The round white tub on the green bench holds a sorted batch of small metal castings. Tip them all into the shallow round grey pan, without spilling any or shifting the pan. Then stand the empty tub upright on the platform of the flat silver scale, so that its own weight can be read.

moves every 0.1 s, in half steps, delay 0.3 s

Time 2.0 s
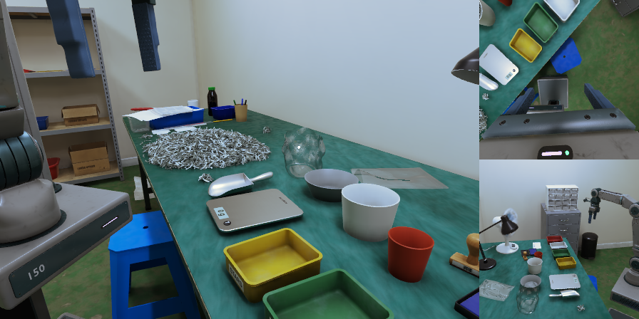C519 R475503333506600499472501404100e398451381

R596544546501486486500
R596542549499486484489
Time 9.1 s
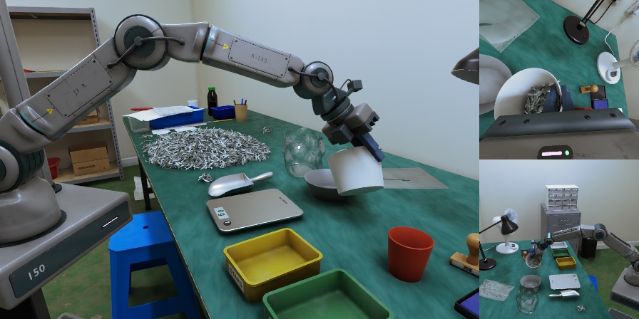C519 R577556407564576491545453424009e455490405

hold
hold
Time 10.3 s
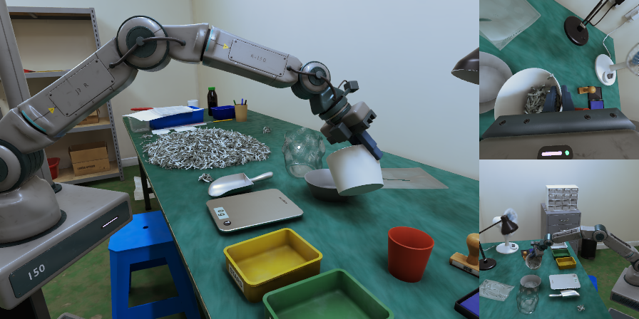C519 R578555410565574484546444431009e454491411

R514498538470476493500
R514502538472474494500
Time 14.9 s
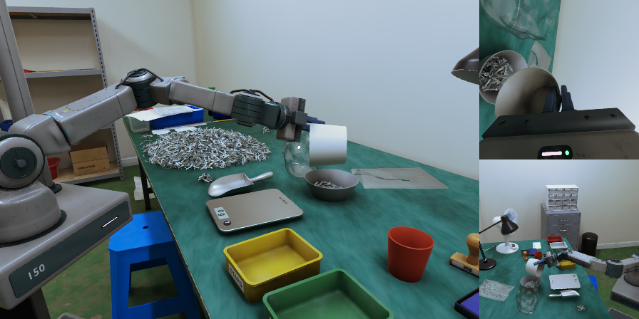C519 R555544448585536538524408532008e429512468

R476496482508496539500e518460463
R475500483508496539500e521468463
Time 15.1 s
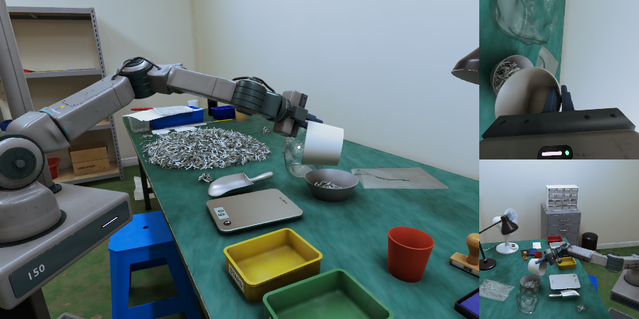C519 R552544446579546541537412529008e430506464

R475502486507496540500e524476463
R475502483507496540500e526482462
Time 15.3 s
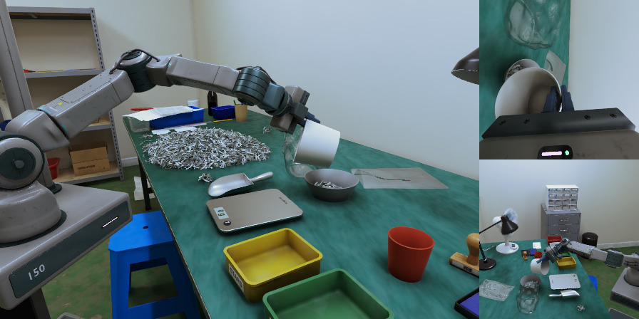C519 R550543444571556544549417527008e431502460

R475504483508496539500
R475508483508496539500
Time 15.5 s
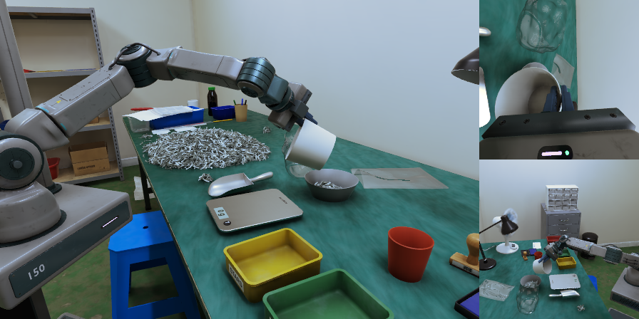C519 R547543443561564546560424525008e434499457

R474510485506496538500
R473512487506496538500
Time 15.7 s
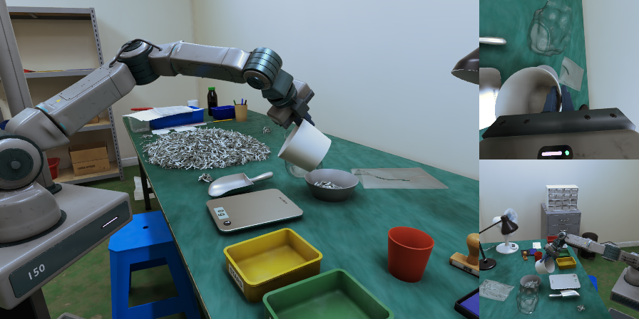C519 R545544441551571549570433524008e437497452

R473514487507496540500
R473516487507496540500
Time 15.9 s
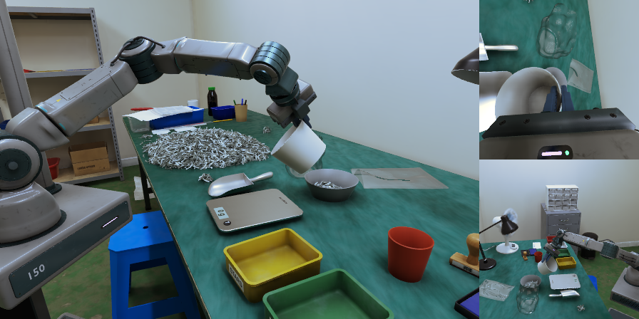C519 R542545439540576551579443523008e440497448

R474518485505496539500
R471522485505496539500e537524465
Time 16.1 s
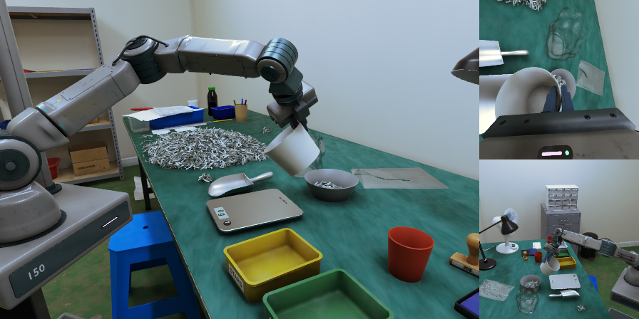C519 R539546438528580554586454523008e443497444

R470526487507496540500e536524462
R470530487507496540500e532512454
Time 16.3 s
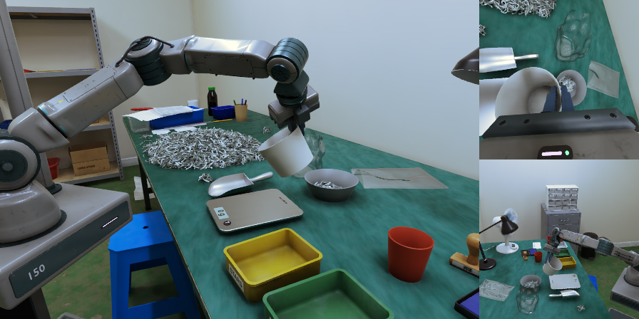C519 R536548437515582556591467524008e447498440

R468534486505496539500e527502448
R468542486505496536500e526504449
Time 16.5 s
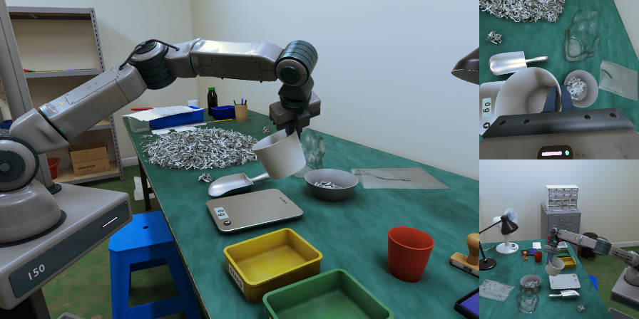C519 R533551435502582558595480524008e451501437

R464558488504498531500e520504460
R464570488503498525500e514502465
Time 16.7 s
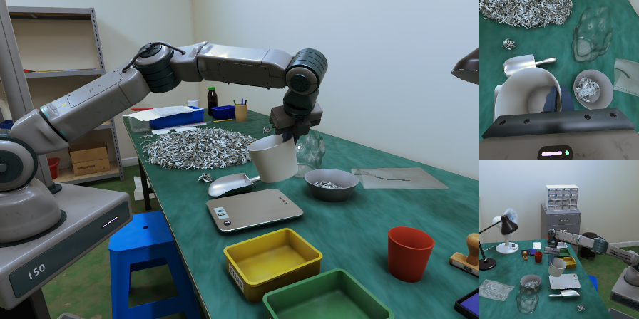C519 R530555434490580559597494525008e454501431

R473570492e511502476
R488562496e509510492
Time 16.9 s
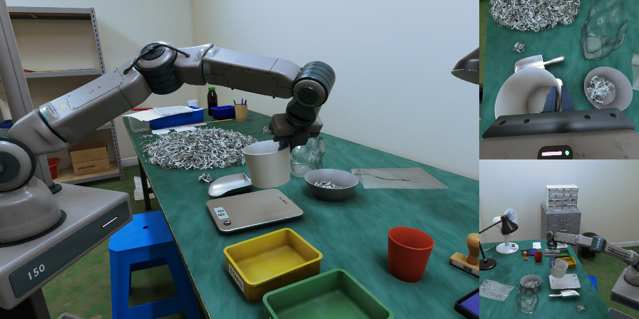C519 R526561433480577561596505526008e456502427

R496546499
R498530499
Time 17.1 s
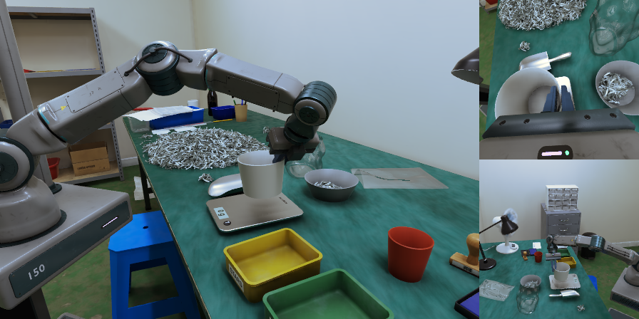C519 R523568432475575561596510527008e457502424

R498514499
hold
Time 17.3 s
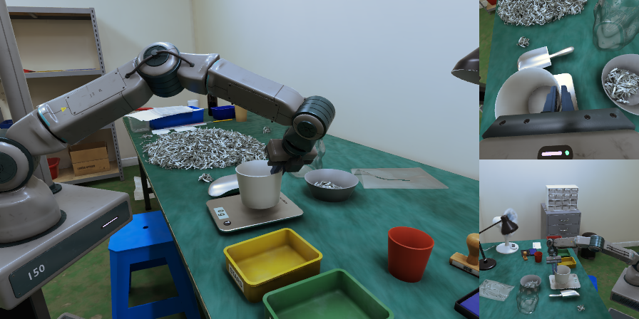C519 R522574432475575561596510527008e458504424

R502502501500500500500
hold
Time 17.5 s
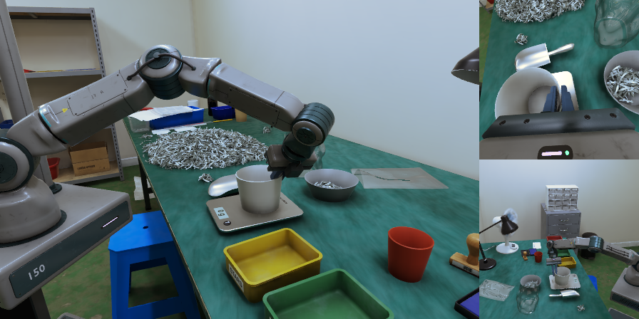C519 R522575431474575561596511527008e458504424

R500502500
R500502500498500499528
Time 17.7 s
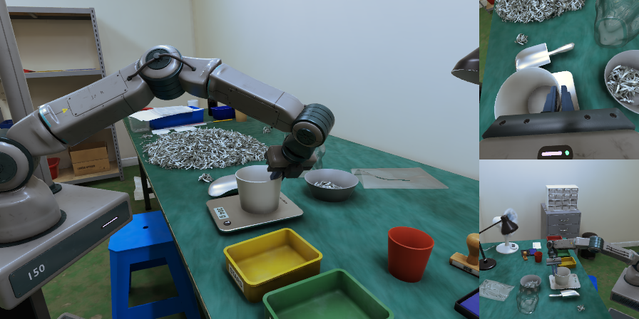C519 R522575431474575561596511527008e459505424

hold
hold
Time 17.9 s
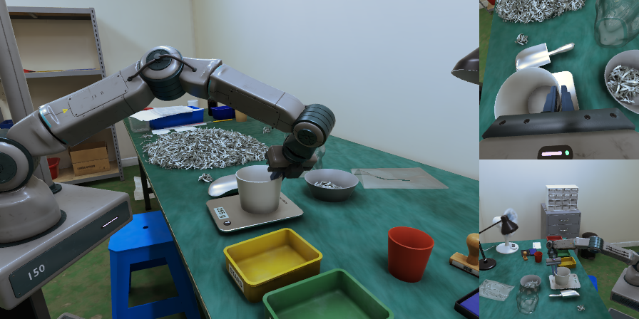C519 R522576431474575561596511527008e459505424

hold
R501496498
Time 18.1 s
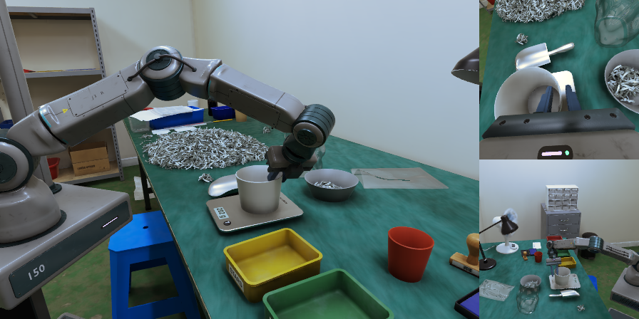C519 R522576432474575561596511527036e459505424

R502478494
R504454488
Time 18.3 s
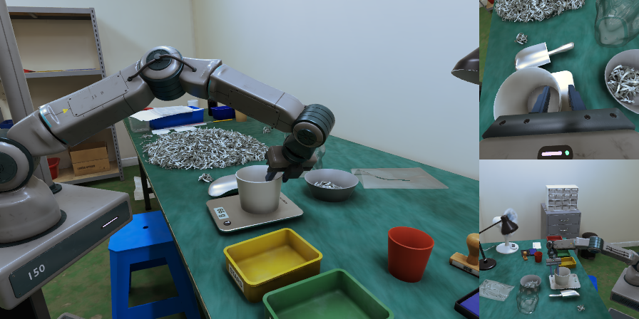C519 R522576432474575561596511527036e459505424

R505430484
R507416480500500500540
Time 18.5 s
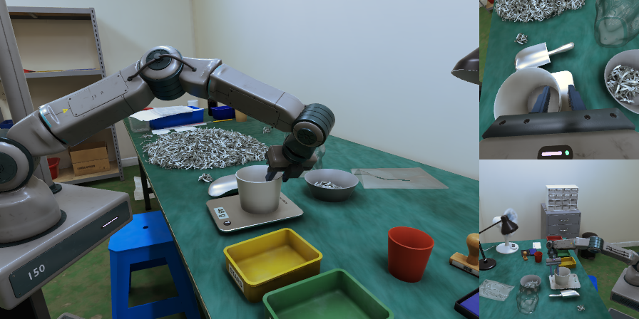C519 R522574431474575561596511527036e458504424

R509412479500500500540e492464461
R510414477500500500540e492462451
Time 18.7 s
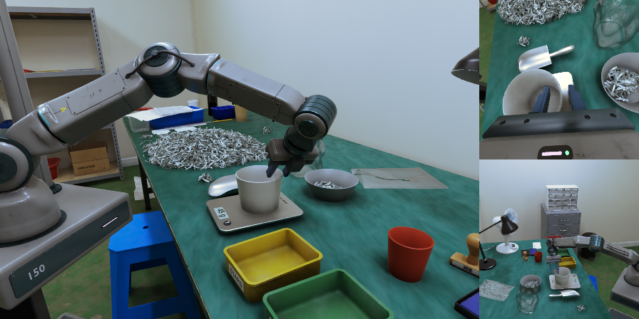C519 R523567430474575561596511527036e458501422

R507424480502500501534e494470455
R505442486e496482469
